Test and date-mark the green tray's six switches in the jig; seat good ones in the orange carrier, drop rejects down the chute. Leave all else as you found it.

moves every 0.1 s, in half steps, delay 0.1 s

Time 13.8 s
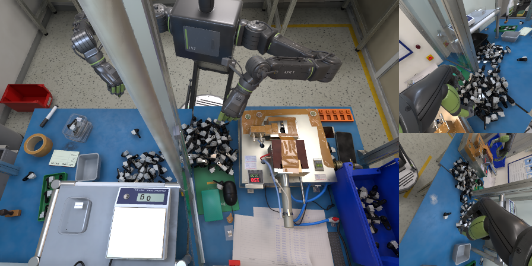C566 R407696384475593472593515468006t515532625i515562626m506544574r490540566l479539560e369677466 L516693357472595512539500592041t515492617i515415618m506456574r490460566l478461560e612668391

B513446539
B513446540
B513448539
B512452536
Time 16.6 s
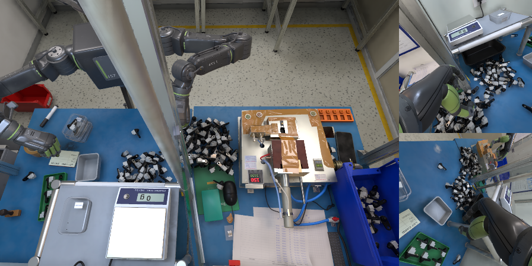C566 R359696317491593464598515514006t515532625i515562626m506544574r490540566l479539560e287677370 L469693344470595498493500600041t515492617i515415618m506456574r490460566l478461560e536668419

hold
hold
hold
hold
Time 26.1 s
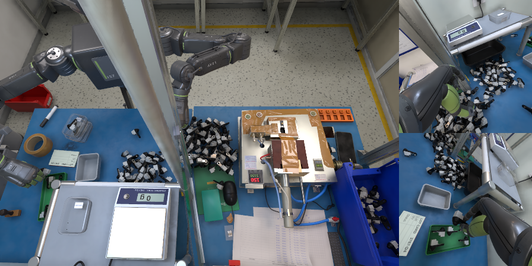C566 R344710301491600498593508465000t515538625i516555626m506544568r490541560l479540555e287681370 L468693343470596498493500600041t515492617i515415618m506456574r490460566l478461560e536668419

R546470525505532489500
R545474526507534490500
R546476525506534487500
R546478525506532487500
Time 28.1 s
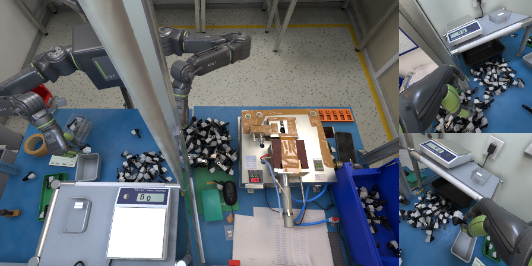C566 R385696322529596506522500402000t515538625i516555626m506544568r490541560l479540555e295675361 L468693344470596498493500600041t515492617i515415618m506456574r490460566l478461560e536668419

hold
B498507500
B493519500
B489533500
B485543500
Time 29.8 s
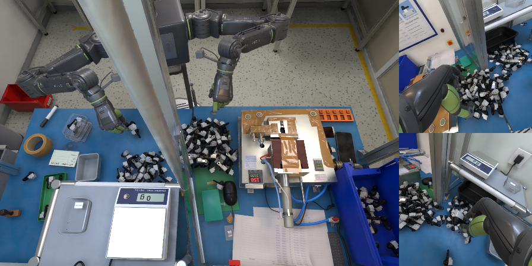C566 R429697346530595507522500402000t515538625i516555626m506544568r490541560l479540555e344675386 L511693368472596498493500600041t515492617i515415618m506456574r490460566l478461560e584668445

B499552501
B499552500
B500547499
B500539500
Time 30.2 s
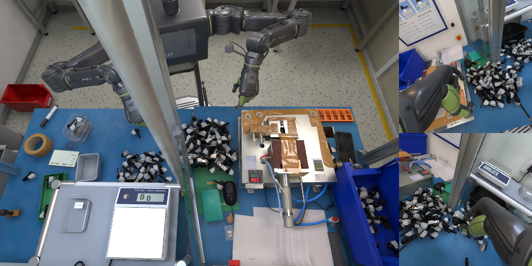C566 R453696352528596506523500403000t515538625i516555626m506544568r490541560l479540555e360675390 L535693374470595498492500600041t515492617i515415618m506456574r490460566l478461560e601668450

B500528500
Rt502506498m500500501 B500515500
hold
hold
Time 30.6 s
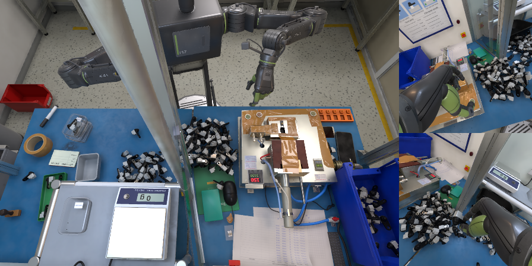C566 R465696355528596506522500402000t515538625i516555626m506544568r490541560l479540555e372675394 L547693376470595498493500600041t515492617i515415618m506456574r490460566l478461560e614668451

hold
hold
hold
hold
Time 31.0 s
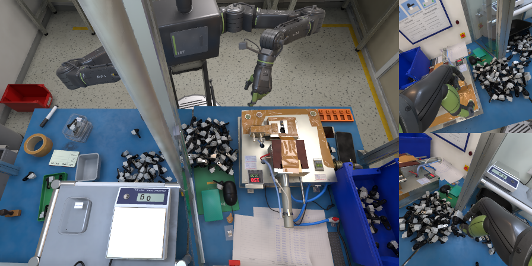C566 R462696354529596506522500402000t515538625i516555626m506544568r490541560l479540555e372675393 L545693376471596498493500600041t515492617i515415618m506456574r490460566l478461560e613668452

hold
hold
hold
R510498507505504498500 L499492497498494504500
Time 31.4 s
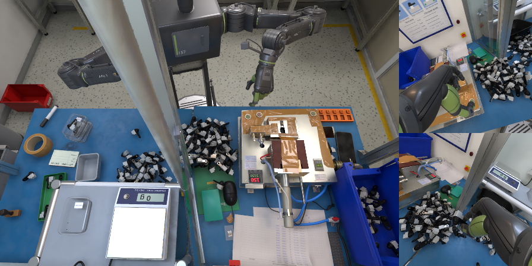C566 R464696354528596506522500402000t515538625i516555626m506544568r490541560l479540555e373675393 L546693376470595498493500600041t515492617i515415618m506456574r490460566l478461560e614668452

R524498514512510497500 L504484491495488506500
R537498520519516498500 L509480486494482508500
R546496525524520496500 L510478485493480510500
R551496527527520495500 L507478486493480510500
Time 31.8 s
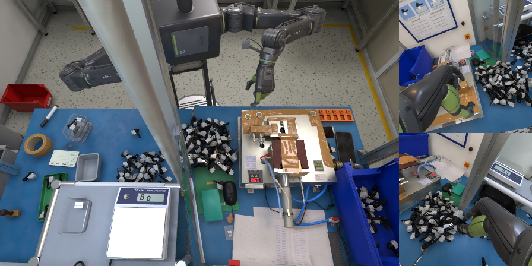C566 R468696357531594512515508401000t515538625i516555626m506544568r490541560l479540555e377674389 L547691374467594493485502599041t515492617i515415618m506456574r490460566l478461560e614668452

R551498527529520496500 L503480488494484508500
R551498527529520496500 L502484492495488506500
R550498524528522493500 L501488494496492505500
R551498523528522493500
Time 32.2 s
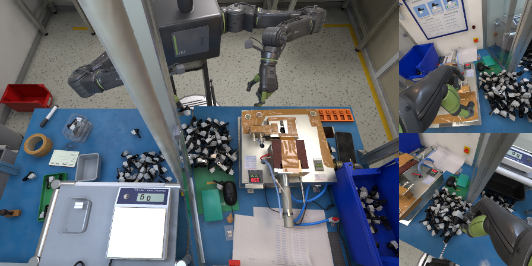C566 R480695363537589526500528404000t515538625i516555626m506544568r490541560l479540555e389671380 L548687370463591484472505596041t515492617i515415618m506456574r490460566l478461560e613667452

R552498521529522496500e552488476 L499498502500498500500
R555498520529520496500
R553498519528520493500
R552498516528522493500
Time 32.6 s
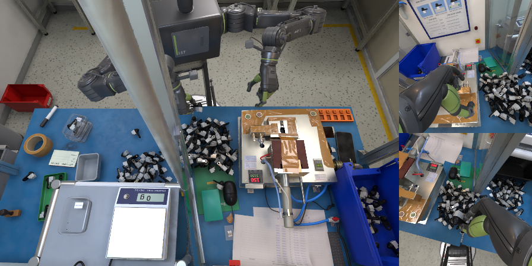C566 R494695368547579539485550415000t515538625i516555626m506544568r490541560l479540555e404669373 L548686370462591483470505595041t515492617i515415618m506456574r490460566l478461560e613667451

R553498515527522495500t501507498i501492498m500500499
R554498513527522495500t501506498i501493498
R555498511528520493500i501492497
R554498508528520493500t501507498i502491497
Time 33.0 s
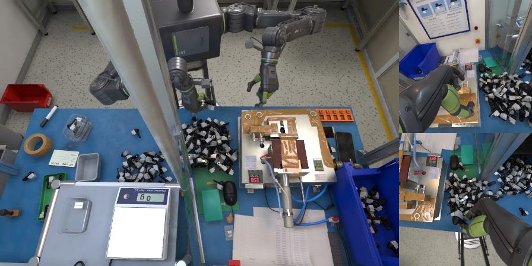C566 R505695370555570545475565429000t515538625i516555626m506544568r490541560l479540555e412670371 L548686370462591483470505595041t515492617i515415618m506456574r490460566l478461560e613667451

R555498507528522493500t501508498m500500499r500501499l500501499
R556498505527522495500t501509497i502490497m500501498r500501498
R556498503527522495500i501490497l500501498
R558498504528522493500m500501498r499501498
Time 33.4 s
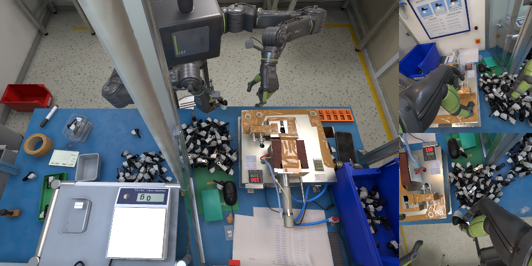C566 R518694372566558548468580449000t515538625i517555626m506544567r490542559l478541554e423672369 L548686370462591483470505595041t515492617i515415618m506456574r490460566l478461560e613667451

R557498501528522493500t501508498
R555498498527520495500
R553498497524518496500
R545498500521516494500
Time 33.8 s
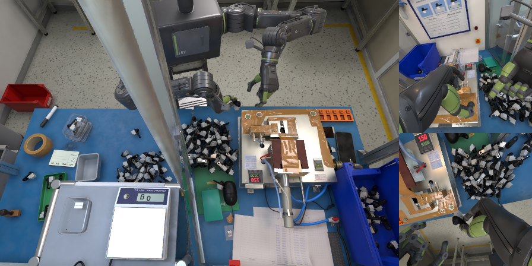C566 R532694371576545548465589472000t515538625i516555626m506545565r490542558l478541552e433674368 L548686370462591483470505595041t515492617i515415618m506456574r490460566l478461560e613667451

R536498500518514495500
R525496499512510497500t501508498i501491497e523496502
R515498501507508499500t501506499i501493498m500499501r500500501l500500501e517496502
R506498501m500499502l501499501e511500501
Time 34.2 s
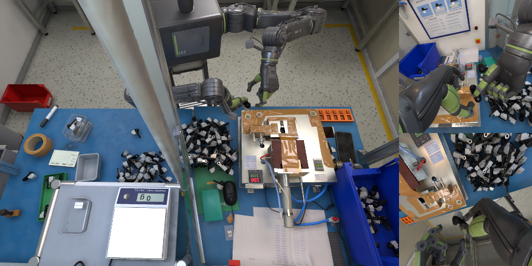C566 R541694370581537545465593488000t515538625i516555626m506545565r490542558l478541552e440675369 L548686370462591483470505595041t515492617i515415618m506456574r490460566l478461560e613667451

R499498502501502498500t501506498r500499502l501499502e504504500
R497496501501500498500m500500502
hold
hold
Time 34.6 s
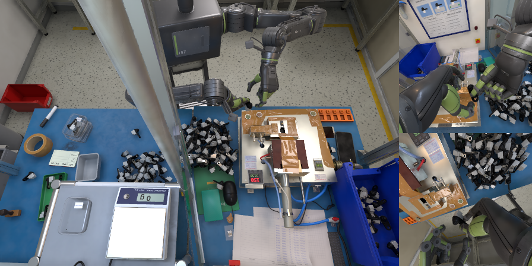C566 R542694370582535544465593490000t515538625i516555627m506544567r490541560l479540554e441676369 L548687370462591483470505595041t515492617i515415618m506456574r490460566l478461560e613667451

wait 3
R495498502 L495496502
R493500501
hold
R496498503
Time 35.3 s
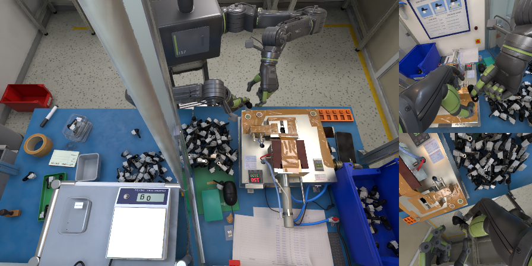C566 R542694370582535544465593490000t515538625i516555626m506544567r490541560l479540554e441676369 L548686370462591483470505595041t515492617i515415618m506456574r490460566l478461560e613667451

hold
hold
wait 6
L489510499501498494500
L483522498503494488500
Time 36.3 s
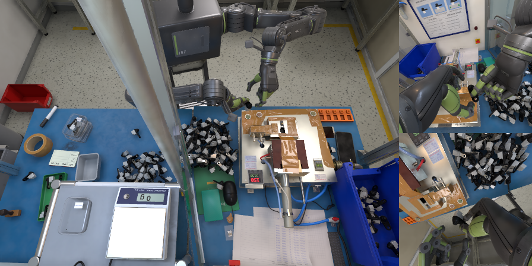C566 R542694370582535544465593490000t515538625i516555626m506544567r490541560l479540554e441676369 L548686370462591483470505595041t515492617i515415618m506456574r490460566l478461560e613667451

L479530497503494488500
L479530497503496490500
L483528498
L488522501
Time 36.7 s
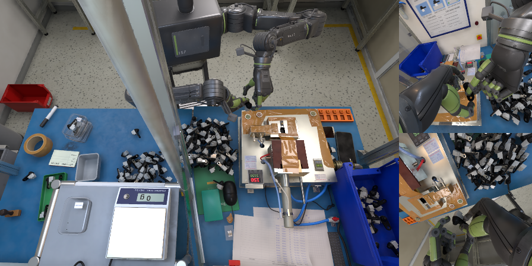C566 R542694370582535544465593490000t515538625i516555626m506544567r490541560l479540554e441676369 L545692369470594484467506594041t515492617i515415618m506456574r490460566l478461560e611666445

L495512502
hold
hold
hold
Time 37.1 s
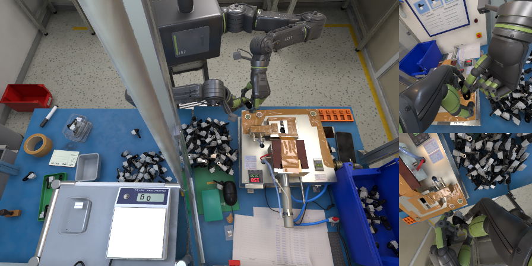C566 R542694370582535544465593490000t515538625i516555626m506544567r490541560l479540554e441676369 L544696369470594484467506594041t515492617i515415618m506456574r490460566l478461560e611668444

L495498502501500498500t500497496i500505492
Lt500495492
Lt500495493i500504493
Lt501495494i500499501
Lt500499502i500502500
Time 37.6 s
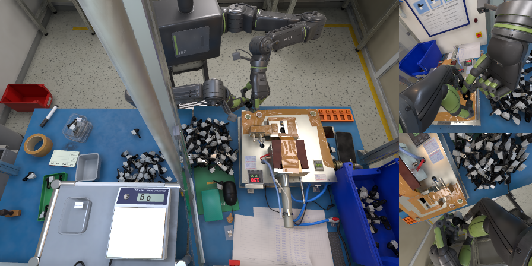C566 R542694370582535544465593490000t515537625i516555626m506544567r490541560l479540554e441676369 L543696369471594484467506594034t515487610i515419610m506456574r490460566l478461560e611667444

Lt500497503i501506500m500500497r500500498l501500498
Li501507498r500500497
Lt500496500m500500497l501500497
Lm500500497r500500497
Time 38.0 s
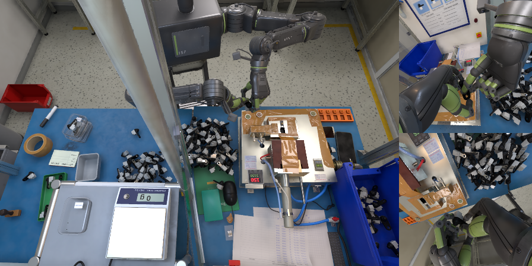C566 R542694370582535544465593490000t515538625i516555626m506544567r490541560l479540554e441676369 L544696369471594484467506594033t515487612i515421611m506456572r490460564l479460558e611667444

Lm500500497r500500497l500500498
Lm500500497r500500497l500500498
Rt501504499i501494498 Lm500500497r500500497l500500498
Rt500501500i500498500
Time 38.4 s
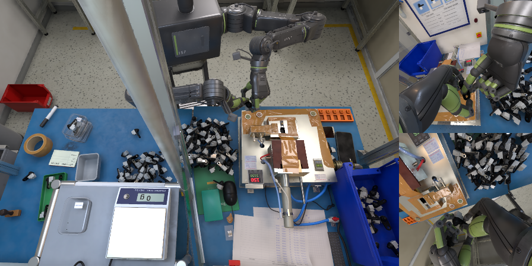C566 R542694370582535544465593490000t515538625i516555626m506544567r490541560l479540554e441676369 L544696369471594484467506594033t515487612i515421610m506456568r490460561l479460555e611667444

Rt500499500i500501500 Lm500500497r500499498l500499498
Rt500497500i500503500
Rt500495500i499505500
Rt501493500i499508499m500500502r500500502l500500502 Lm500499499r500499499l500499499
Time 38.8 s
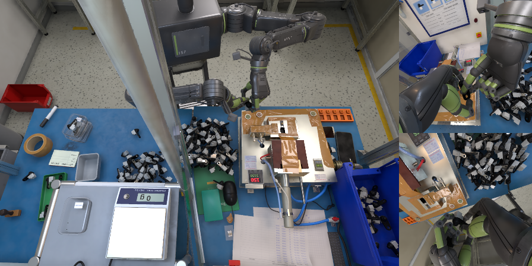C566 R542694370582535544465593490000t514535625i516557626m506544568r490541560l479540554e441676369 L543696369471594484467506594033t515487612i515421610m506456565r490460559l478459553e611667444

Rt500497499i499506499m500499504r500500503
Ri500503499m500499505r500501503
Rt500501500r500500502l500500502 Li500504499r499499499
Ri500499500m500500502r500500502
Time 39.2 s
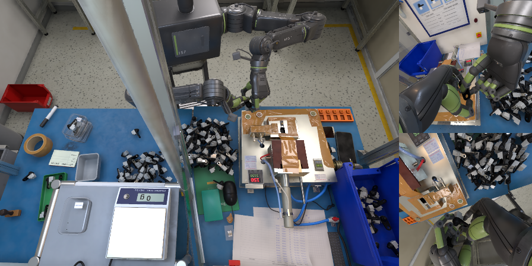C566 R542694370582535544465593490006t515531624i515562625m506543572r490542563l478540556e441676369 L543696369471594484467506594034t515487612i515421610m506455564r490459558l478459552e611667444

R494496499m500500502l500500502
R481490493r500500502
R465484485r500499501
R451480478494496499500r500499501l501499501
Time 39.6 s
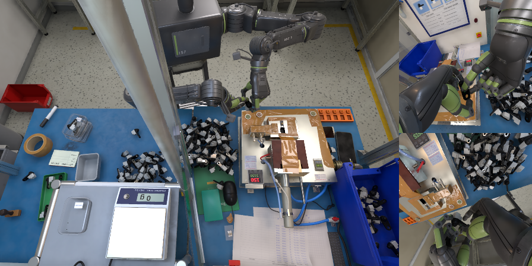C566 R540693369582535544465593490005t515532625i515562625m506543574r490541565l478540559e439676369 L544696369471594484467506594034t515487612i515421610m506455564r490458557l478459552e611667444

R450480476488494497500r500499501 L500498500
R472492489480488495500 L519498494502504496500
R500506504472484493500 L539500488504510491500
R516512512469482491500 L562502481507516486500
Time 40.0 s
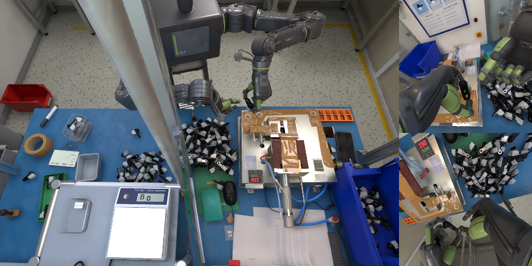C566 R532691365580539546470592474005t515532625i515562625m506543574r490540566l479539559e432675368 L548696367474596487471505595034t515487612i515421610m506455564r490458557l478459552e612668446

R518512513469482491500 L579504474509518482500e509502522
R515512514469482491500 L587506471507520481500e504500515
R514514513469482491500 L587504471508522479500
R512514512469482491500e500498500 L582504473510522480500
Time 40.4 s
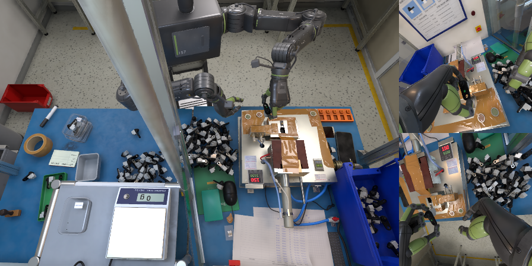C566 R536694368576545547479585452005t515532625i515562625m506543574r490540566l479539559e433676368 L565698362484598495484503599034t515487612i515421610m506455564r490458557l478459552e613668449

R514514513467482491500 L578506473510520480500
R514512513467484491500 L566508479506518483500
R515512514469484491500 L553510483504514487500
R515512514469482491500 L534510490503510490500
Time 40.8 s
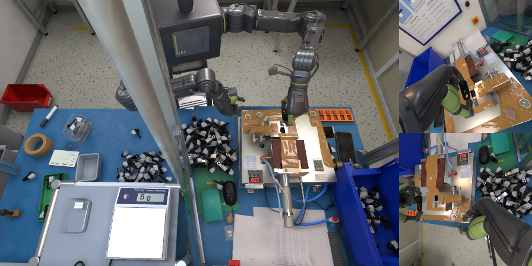C566 R540698370573551545492572431005t515532625i515562625m506543574r490540566l479539559e432676368 L581700356496600503498497600034t515487612i515421610m506455564r490458557l478459552e613669448

R513514515469482491500 L518510495501506494500
R513514515469482491500 L507506499
R514512513469482491500 L502500501501500498500
R515512514469482491500
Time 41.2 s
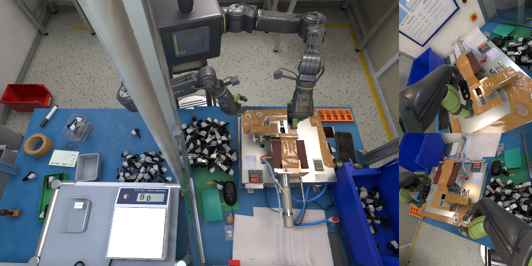C566 R544702373570558542509551414005t515532625i515562625m506543574r490540566l479539559e433678368 L586702355500600504502496600034t515487612i515421610m506455564r490458557l478459552e612670447

R515514514469484491500
R513514515469484491500e503506499 Le499498497
R513512515470484492500e500504500
R510510512475486492500
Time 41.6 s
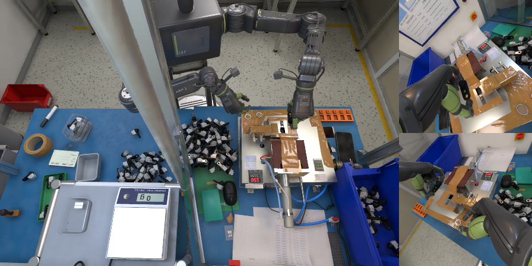C566 R547705375569563537521531407005t515532625i515562625m506543574r490540566l479539559e433680368 L586702355500600504502496600034t515487612i515421610m506455564r490458557l478459552e612670447

R508508511478488494500
R505506507485492495500
R502502505490494497500
R500500504495496497500
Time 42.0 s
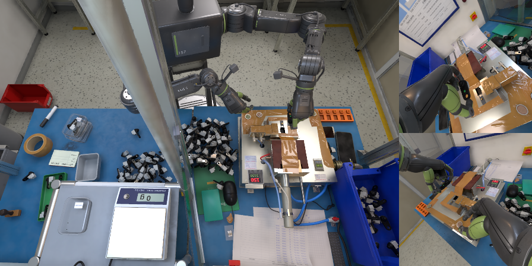C566 R549707377568565533531516406005t515532625i515562625m506543574r490540566l479539559e434682368 L586702355500600504502496600034t515487612i515421610m506455564r490458557l478459552e612670447

R499498502
hold
hold
hold
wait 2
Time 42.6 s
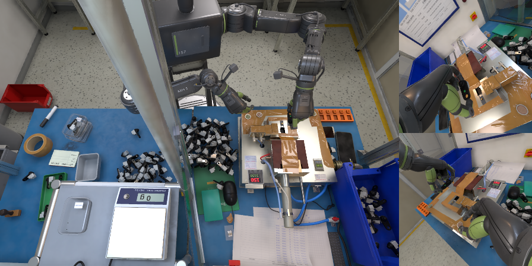C566 R550707377568565533531515406005t515532625i515562625m506543574r490540566l479539559e434682368 L586702355500600504502496600034t515487612i515421610m506455564r490458557l478459552e612670447

hold
R495518502 L496520503
R495538502 L495544502497498501500
R497540501 L495556502
R497528501 L496556505496498503500
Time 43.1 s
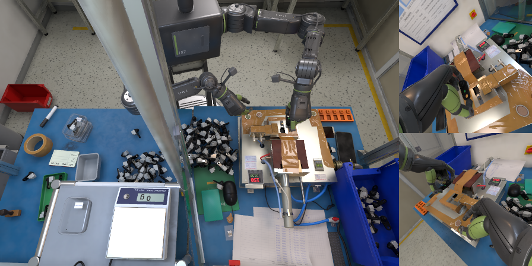C566 R549713377568565533531515406005t515532625i515562625m506543574r490540566l479539559e433685368 L586708355499600503501497600034t515487612i515421610m506455564r490458557l478459552e613671448

R497514501 L496546505
L496530503497498501500
L496512503
R496498503
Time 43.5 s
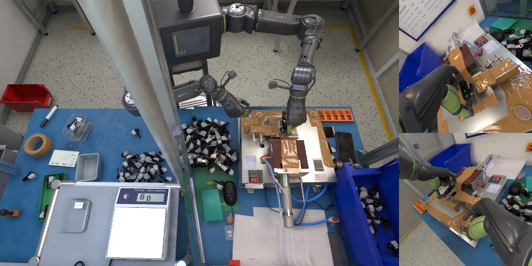C566 R549716376568565533531515406005t515532625i515562625m506543574r490540566l479539559e433688369 L585718355498600501500499600034t515487612i515421610m506455564r490458557l478459552e614675450

hold
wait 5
L496504503503500499500
L496510505
L496512505503498499500
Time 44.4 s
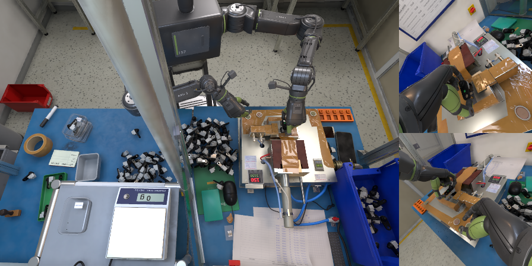C566 R549716377568565533531515406005t515532625i515562625m506543574r490540566l479539559e433688369 L585719355498600503500497600034t515487612i515421610m506455564r490458557l478459552e614676450

L496510503
L498506499
L497504496
L496506498
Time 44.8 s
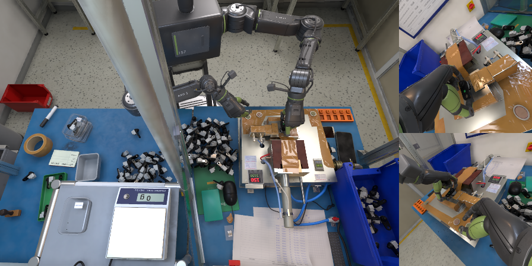C566 R549716376568565533531515406005t515532625i515562625m506543574r490540566l479539559e433688369 L585721356498600503499497600034t515487612i515421610m506455564r490458557l478459552e614676449

L497508501
L499508502
L499508502
hold
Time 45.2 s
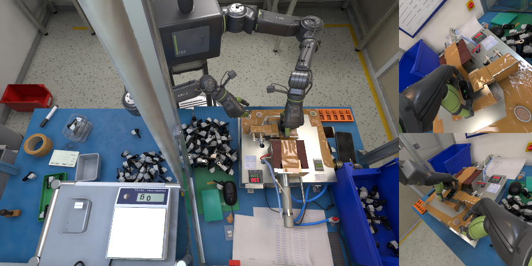C566 R549716377568565533531515406005t515532625i515562625m506543574r490540566l479539559e433688369 L585723355499600503499497600034t515487612i515421610m506455564r490458557l478459552e614677449

L496502503
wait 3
Lt500498500i500502500
Lt500500501i500501500
Lt500502503i500498504
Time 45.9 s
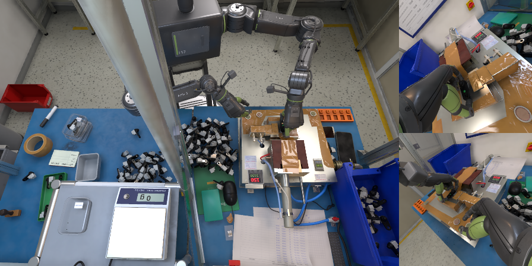C566 R549716377568565533531515406005t515532625i515562625m506543574r490540566l479539559e433688369 L585723355499600503499497600034t515487611i515421610m506455564r490458557l478459552e614677449

Lt500504506i500496506
hold
Lt499503505
Lt498503503i500497502
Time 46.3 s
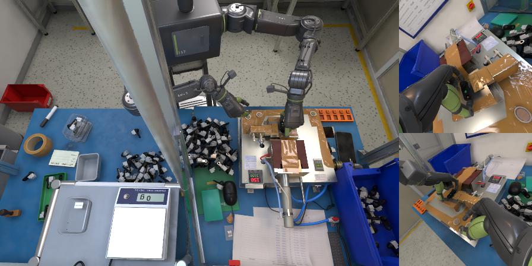C566 R549716377568565533531515406005t515532625i515562625m506543574r490540566l479539559e433688369 L585722355499600502499498600036t514488615i515419615m506455564r490458557l478459552e614677449

Lt499504503
L500510504
L501508503t500505501
L501506503
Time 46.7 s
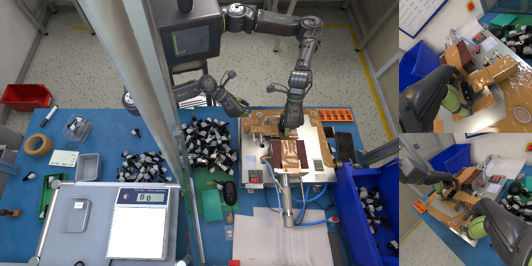C566 R549716377568565533531515406005t515532625i515562625m506543574r490540566l479539559e433688369 L585722355499600503499497600038t513489618i515417617m506455564r490458557l478459552e613677449

L500500504t501504501i499499501
L502490505t501504500i499498501
L505474509498500499500t502503500e502488510
R497500501498500504500e505486498 L521472521494500499500t501499498m500500502r500501502l500501501e508492529
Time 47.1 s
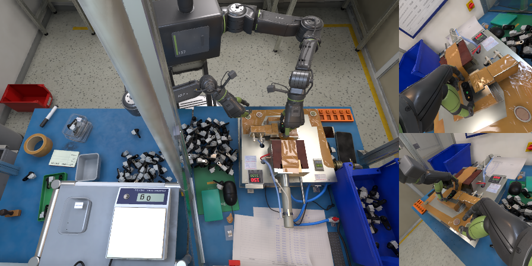C566 R549716376568565533531515406005t515532625i515562625m506543574r490540566l479539559e433688369 L585721355499600504499496600042t514493618i515416618m506455564r490458557l478459552e613677449

R498506504498498513500 L544492542491502500500m500501505r500501504e513504560
R500514504498498519500 L564510556489502499500t500498499m500500506l501503503
R503520504495496524500 L575520561487500498500m500500506l501502503
R503522504496494527500 L577522562487500498500m500500505r500500502l501502503
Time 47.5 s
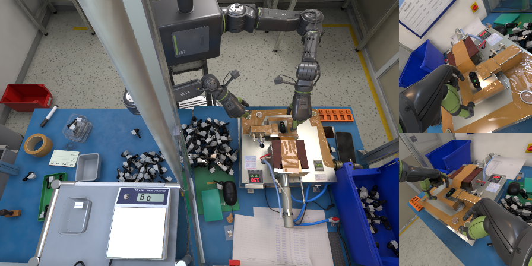C566 R549718377562571533531516406005t515532625i515562625m506543574r490540566l479539559e436684369 L595720362499600498500502600041t515492617i515416618m506456569r490459560l478460554e616677461

R501520503497496525500 L576520564487502498500r500500502l500500502
R499514502496498518500 L572518562487502498500m500501502r500500502
R499508502496498513500 L571518559489500499500r500500502l501500502
R497506501498498508500 L563516553489500499500m500500501r500500502l501500502
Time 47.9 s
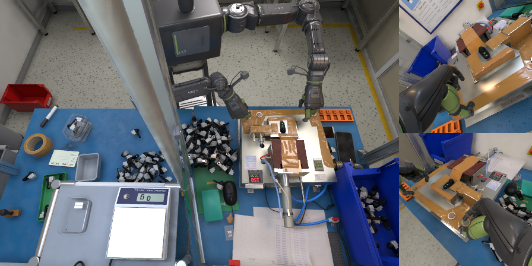C566 R550723377547582532530519407005t515532625i515562625m506543574r490540566l479539559e444679369 L614725377500599487501513599041t515492617i515416618m506456574r490459563l478461557e616678484

L552514543491500500500r500500502
L541510535494502499500r500500502
L528506525496500500500l500499501
L515502514496500498500
